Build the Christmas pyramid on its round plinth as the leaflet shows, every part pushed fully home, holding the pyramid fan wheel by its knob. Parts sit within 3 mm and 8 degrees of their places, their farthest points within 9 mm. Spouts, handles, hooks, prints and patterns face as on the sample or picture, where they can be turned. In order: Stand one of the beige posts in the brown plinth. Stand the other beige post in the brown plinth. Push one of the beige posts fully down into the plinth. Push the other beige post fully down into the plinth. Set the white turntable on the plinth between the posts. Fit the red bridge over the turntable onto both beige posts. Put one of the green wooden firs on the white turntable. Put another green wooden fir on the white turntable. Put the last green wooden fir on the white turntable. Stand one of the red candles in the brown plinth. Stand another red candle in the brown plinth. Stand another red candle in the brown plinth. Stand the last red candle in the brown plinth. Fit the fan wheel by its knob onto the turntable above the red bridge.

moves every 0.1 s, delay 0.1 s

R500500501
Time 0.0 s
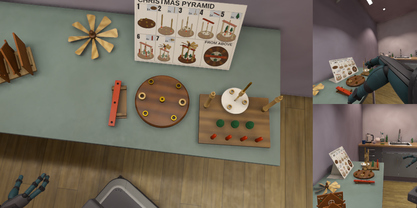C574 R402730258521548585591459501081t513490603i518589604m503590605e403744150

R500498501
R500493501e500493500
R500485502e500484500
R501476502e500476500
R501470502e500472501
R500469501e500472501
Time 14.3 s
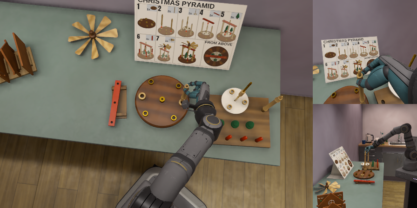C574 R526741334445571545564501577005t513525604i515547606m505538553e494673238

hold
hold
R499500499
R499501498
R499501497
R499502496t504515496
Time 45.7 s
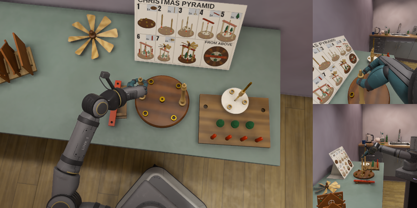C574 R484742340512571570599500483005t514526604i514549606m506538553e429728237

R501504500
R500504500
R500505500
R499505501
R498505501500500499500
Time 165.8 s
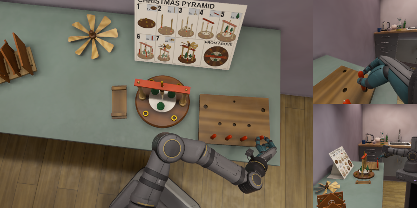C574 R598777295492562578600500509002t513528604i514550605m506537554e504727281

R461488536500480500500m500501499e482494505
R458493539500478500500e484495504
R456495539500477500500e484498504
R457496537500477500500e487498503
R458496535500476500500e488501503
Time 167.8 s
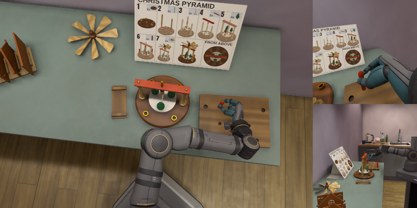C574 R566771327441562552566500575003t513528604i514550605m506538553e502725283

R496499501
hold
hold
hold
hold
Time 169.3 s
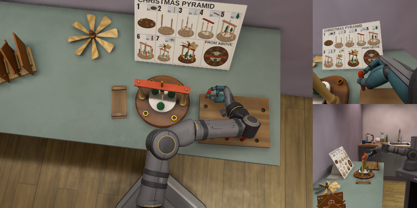C574 R546770340425562524531500595003t514528604i514550605m506538553e502724283

R459498527500479500500e499508501
R459499526500479500500e501510501
R459501524500480500500e503509501
R463505520500482500500e504511501
R468510516500485500500
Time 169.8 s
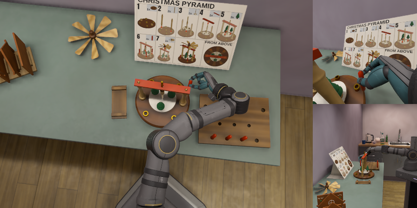C574 R529770350421562500501501600003t514528604i514550605m506538553e503728283

R477513511500490500500
R485514506501494500500
R492510503
hold
R498501500500500500500
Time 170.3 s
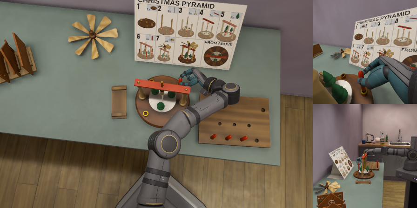C574 R523775353422562493491500600003t514528604i514550605m506538553e503732283

hold
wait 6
R500500500
R500502500502500500500
R500504500
R500505500502500500500
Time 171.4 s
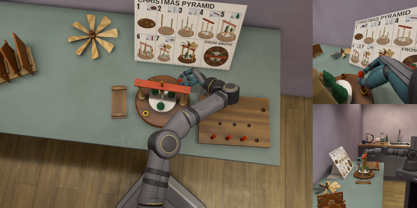C574 R523775353422562493491499600003t514528604i514550605m506538553e503732283

R499505500
R499505500
R499505500
R499505500
R500505500
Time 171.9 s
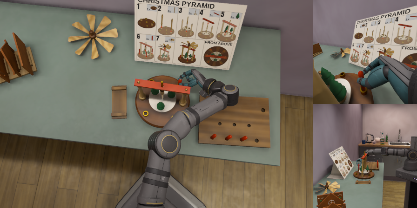C574 R523778353422562494491498600003t514528604i514550605m506538553e504733283

R500505500
R500505500
R499499500
hold
hold
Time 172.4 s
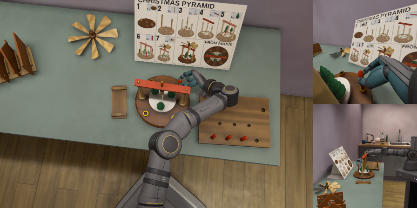C574 R523779353422562494491498600003t514528604i514550605m506538553e504733283

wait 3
Rt501513496i502487495
R499501500t501516495i502484494
R500502500501500500500
R500503499
R500504499t501516494
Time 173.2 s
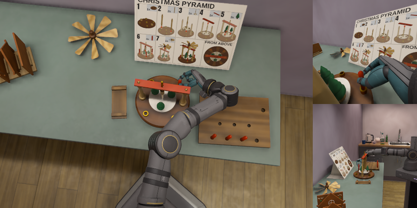C574 R523779353422562495491497600002t514529604i513550605m506538553e504733283

R499506500
R499507500i503483493
R499507500
R500507500
R499507500
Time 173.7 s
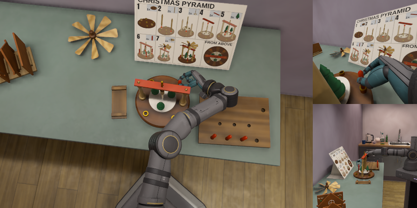C574 R523780353422562495491496600002t514529604i513549605m506538553e504734283

R499507500
R499506500
hold
R499500501500500500500
R499500500
hold
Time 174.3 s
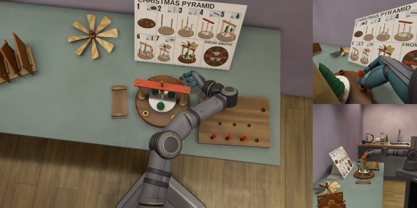C574 R523781353421562495491496599002t515529604i513549605m506538553e505734283

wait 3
R500500500t499514495i503485494
Rt499507498i501493498
R501500500t500499500i500501500
R502499500
R505496500t500499500i499502500
R509493500t500498500i500502500
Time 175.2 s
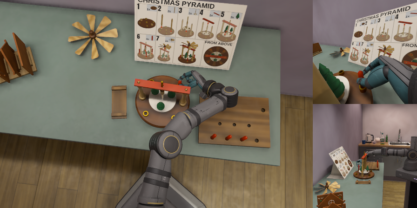C574 R523781353421562495491496600005t514527604i513551606m506538553e505734283

R516487500500501499500t500496500i500503500
R525483499499503499500t500491500i500509500m500499504
R536480494499508499500t499489500i500511500
R545481488499514499500m500498506
R550485479499519499500m499500505e506487498
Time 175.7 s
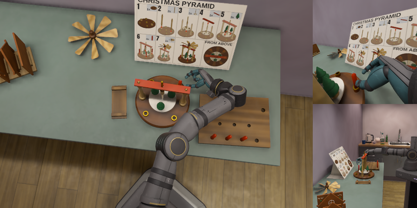C574 R533775352422562499496497600019t514518605i513561606m506537556e512731281

R550489471499521499500m499500505e500487499
R547493464498522499500e494488500
R543495461498523498500
R538497459498523498500
R535498458498523498500
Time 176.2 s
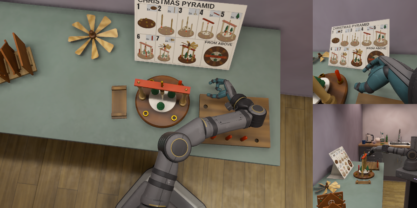C574 R556771338427564525532499595023t513515604i513564606m505536562e510725281

R533499458498523498500e494490500
R532499458498523498500e495493500
R531499459498523498500e497495500
R530499458498523499500e499494499
R529500458498522499500e500495499
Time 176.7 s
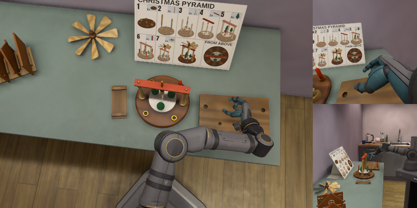C574 R570771322440566544559500581023t513514604i513564606m505536562e508722281

R528501457498522498500e500496499
R527501456498523498500e501497499
R526502454498523498500
R522503453498522499500
R517506453498521499500
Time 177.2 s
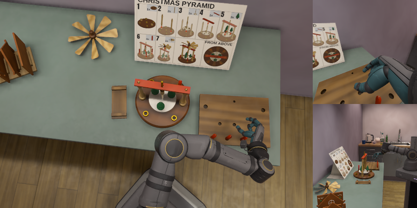C574 R583771304459569560583500556023t513514604i513564606m505536562e509720280

R511510458498519499500
R505514466498516499500e497504502
R500516481499511499500
R497516494499507499500
R497512502
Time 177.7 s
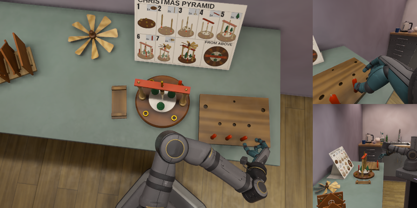C574 R587776289475570567594500534023t513514604i513564606m505536562e508721281

hold
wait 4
R499499500
hold
hold
R497506507t500506500i500494500
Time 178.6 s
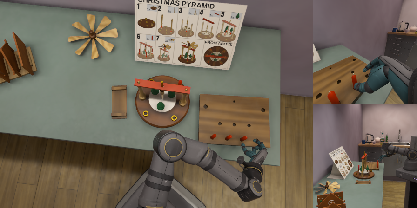C574 R587779289477571567595500533023t513514604i513564606m505536562e507721281

R495512513
R494514515i500494500
R495512513t500501500i500498500
R496507508t500505499i500493498
R497505505t499501500i499499500
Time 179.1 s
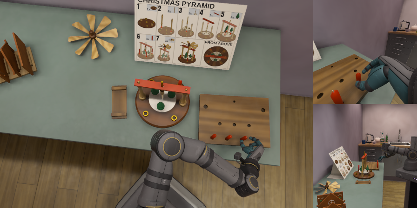C574 R585783294477571567595500533015t513520605i513558606m505536562e505723282

Rt500503499i500496499
Rt500508498i501492498m500500498
Rt500500501i500501500m500500501
hold
hold
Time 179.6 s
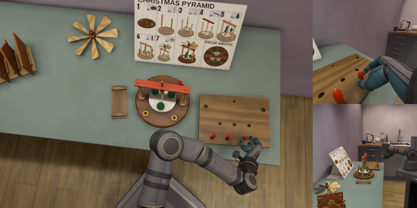C574 R585784295477571567595500533009t513524604i513554605m505536562e505723282

Rt500498500
hold
Rt500505499i500498500
R499499501t500506500i500496500
Ri500496500
Rt500504500i500496500
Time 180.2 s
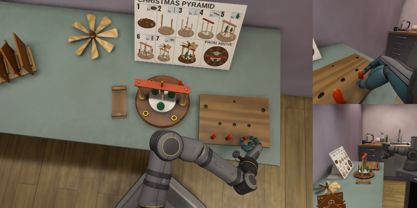C574 R585784295477571567595500533005t513527605i513553605m505536563e505723282

Rt500505500i500496500
Rt500505500i500495500
Rt500503499i500497499m500500499
Rt500506497i501493497m500500498
Rt501510496i502490496m500500497
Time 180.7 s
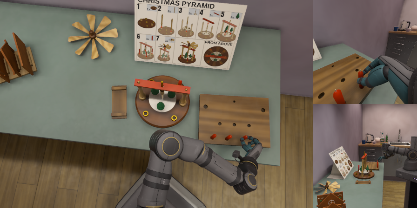C574 R585784295477571567595500533003t513528605i513551605m505536562e505723282

hold
Rt501511496m500500497
Rt501511497
Rm500500497
hold
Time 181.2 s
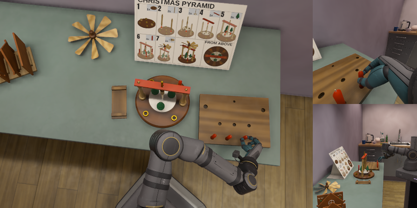C574 R585784295477571567595500533002t513529604i514551605m505537558e505723282

hold
R499494501t501510497m500500497
R499488501
R498478501500501500500e493491499
R497470502500503500500t501509497m500501498e486487499
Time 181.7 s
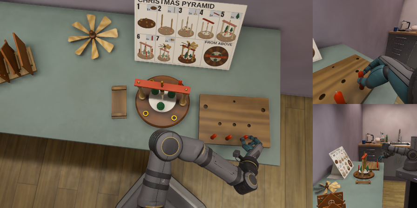C574 R585779295478571567595500532002t513529604i514551605m505537554e504721282

R494461504500508500500e473481499
R491453507500513500500i501492498e460476497
R487448510500518500500e447473493
R482446512500521500500e438476488
R473450515500522500500i501491497e428482482
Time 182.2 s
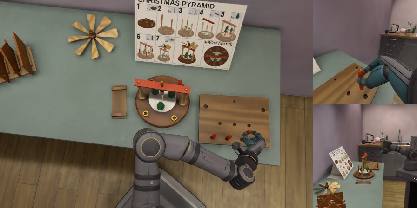C574 R580759299493571570600500510002t513529604i513551605m505538553e486712280

R463457518500522500500e422490475
R452470520500522500500e418499467
R444481521500522500500e419507459
R439493521500521500500e425515454
R437500522500521499500e434526453
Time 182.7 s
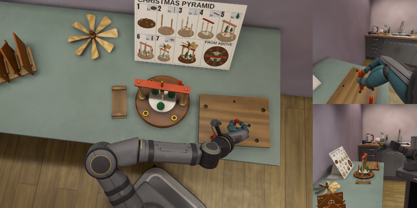C574 R562749306513571569598501480002t513529604i513551605m505538553e452711265

R437506522500519499500e444546459
R437509521501519499500e454564464
R438513519501518499500e468569469
R439516516500518500500e478564471
R441520513500516500500e487555473
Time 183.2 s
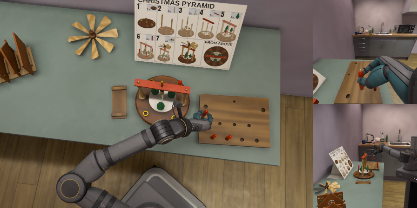C574 R536753314532570563589500455002t513529604i513551605m505538553e434735249

R445525510500515501500
R453531506499513501500
R463536502499511501500e496515484
R475537501499509501500e497508489
R485535501500507501500e498500495
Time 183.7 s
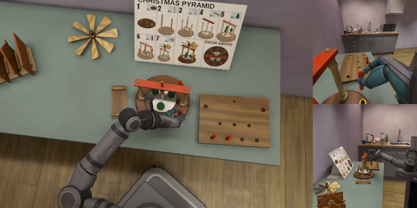C574 R517766316543570556580500439002t513529604i513551605m505538553e431748241

R493529502e499497499
R497523502
R500513501
R500506501
hold
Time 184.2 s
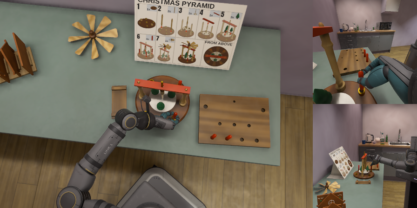C574 R515774317545571555577500437002t513529604i513551605m505538553e431748240

R500501501499501500500
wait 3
R500499500
hold
hold
R500501501500500499500t501510496i502489496
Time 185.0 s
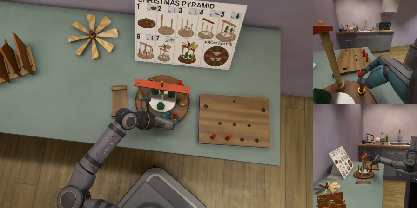C574 R515775317545571554577500436002t513529604i513551605m505538553e431748241

R499502501500500497500t501511496
R498504501500500496500
R499505501
R500505501
R500505501e499498499
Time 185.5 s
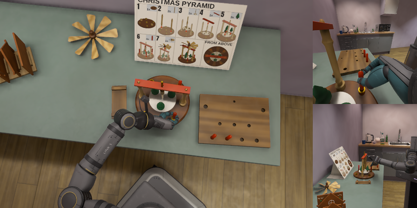C574 R515776317548569554577497436002t513529604i513550605m505538553e431750240

R500505500e499493501
R500505500e498491500
R500505500e499493501
R500505501
R500506501
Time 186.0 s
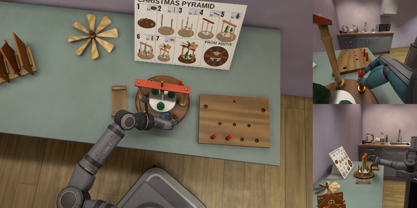C574 R515778317548569554577497436002t514529604i513550605m505538553e431748240

R500506501
R500506500
R500499501
hold
hold
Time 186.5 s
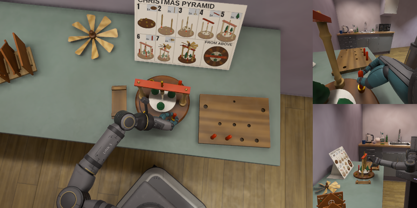C574 R515779317548569554577497436002t514529604i513550605m505538553e431748240

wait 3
R501500500t501514495i502486495
R501501500t501515495
R501502499500500501500
R501503500
R501504500
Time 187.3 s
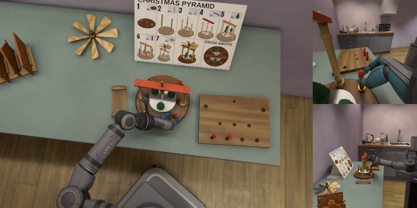C574 R515779317548569554577497436002t514529604i513550605m505538553e431748240

R501505500
R501506501
R500507501
R500500501
hold
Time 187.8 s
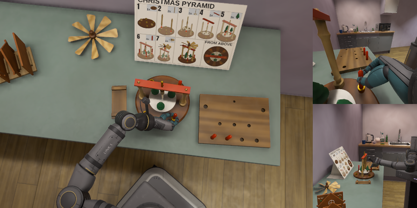C574 R515780317548569554577497436002t515530604i513550605m505538553e431748240

hold
hold
hold
Rt499514495i503485494
Rt499513495i502486495
Rt500506498i501494498
